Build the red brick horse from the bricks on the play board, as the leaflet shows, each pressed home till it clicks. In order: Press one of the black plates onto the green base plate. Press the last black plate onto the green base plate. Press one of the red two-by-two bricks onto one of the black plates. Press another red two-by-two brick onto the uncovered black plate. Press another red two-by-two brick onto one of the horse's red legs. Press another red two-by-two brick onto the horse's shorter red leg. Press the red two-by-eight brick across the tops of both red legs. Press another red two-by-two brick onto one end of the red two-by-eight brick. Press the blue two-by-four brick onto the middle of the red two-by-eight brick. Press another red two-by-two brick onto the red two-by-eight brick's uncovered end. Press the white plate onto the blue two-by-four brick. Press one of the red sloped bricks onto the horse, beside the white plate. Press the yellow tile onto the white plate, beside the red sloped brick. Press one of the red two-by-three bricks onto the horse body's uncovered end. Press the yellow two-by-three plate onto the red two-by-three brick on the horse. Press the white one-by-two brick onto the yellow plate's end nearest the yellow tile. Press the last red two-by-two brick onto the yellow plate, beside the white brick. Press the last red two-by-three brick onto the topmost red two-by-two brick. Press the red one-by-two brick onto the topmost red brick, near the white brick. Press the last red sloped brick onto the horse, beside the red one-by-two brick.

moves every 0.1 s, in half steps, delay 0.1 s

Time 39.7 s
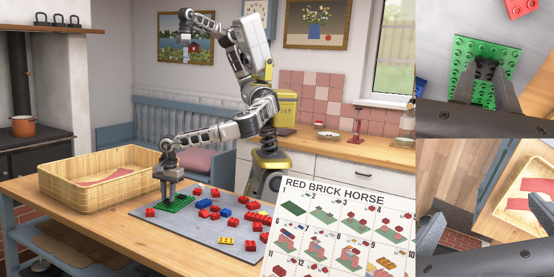C514 R475523714500600500506500400110e526492759 L469644584500600500411500545024e538569580

hold
L500510504488498496500
L500518508476498492500
L498516506480500494500
L498508500
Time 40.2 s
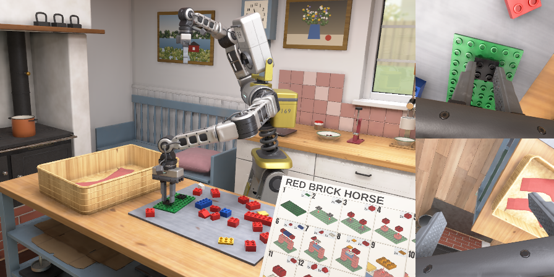C514 R474523714500600500506500400110e526492759 L469646586504599489411508544024e535570582

L502504496
L502502494
L502502494
L502502496502500500500
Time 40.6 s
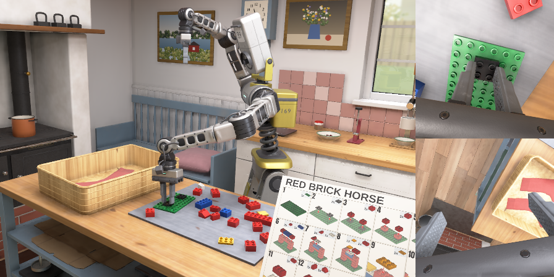C514 R475523714500600500506500400110e526492759 L469647585504599488411509544024e535570582

L502502496508500502500
L502502496514500504500
L500504498516500506500
L500506500514500504500
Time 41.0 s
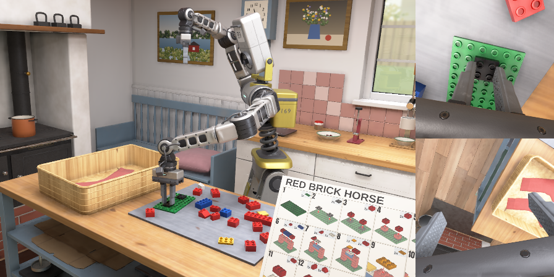C514 R475523714500600500506500400110e526492759 L469647584502600495411504545024e537570581

L502514502
L504522502
L504522502502502498500
hold
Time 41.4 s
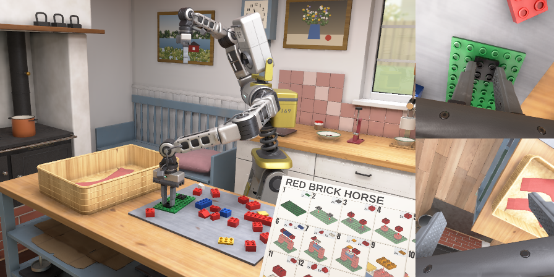C514 R475522715500600500506500400110e526492759 L469648584500600499410500544024e538570581

L502510502
L500504502500500500500
hold
L500502502
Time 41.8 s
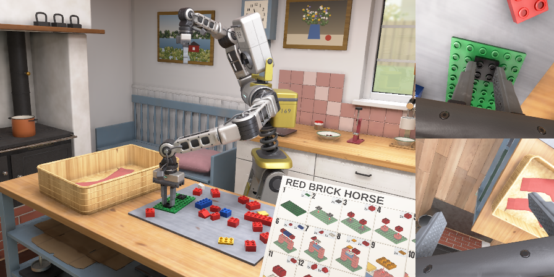C514 R474523714500600500506500400110e526492759 L469648584500600500410500544024e538570580

hold
hold
L500502502500500500540
hold
hold
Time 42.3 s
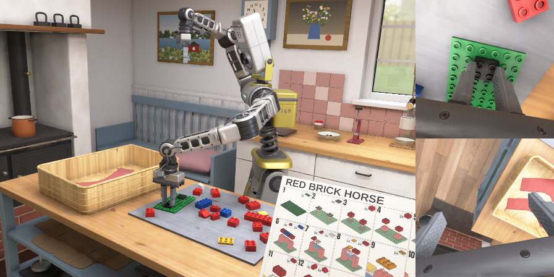C514 R475523714500600500506500400110e526492759 L469648584500600500410500544045e538570580

hold
L500498500
L506486508
L514474520
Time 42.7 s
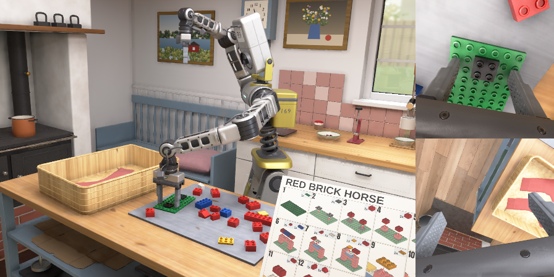C514 R474523714500600500506500400110e526492759 L470647585500600500410500544064e538570580

L531474545500496500500
L549480565500492500500
L558482577500492500500
L558484581502492500500
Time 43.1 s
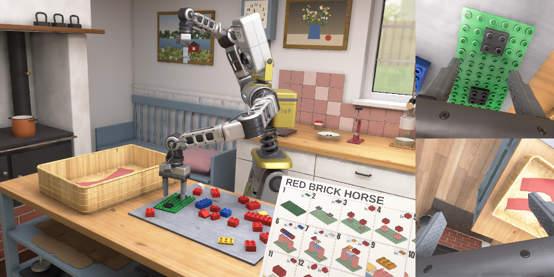C514 R474523714500600500506500400110e525492759 L477643595499600499409500541064e546567577

L558484581502490498500
L558484579500490498500
L553488571500492498500
L545494561502494500500e504490498
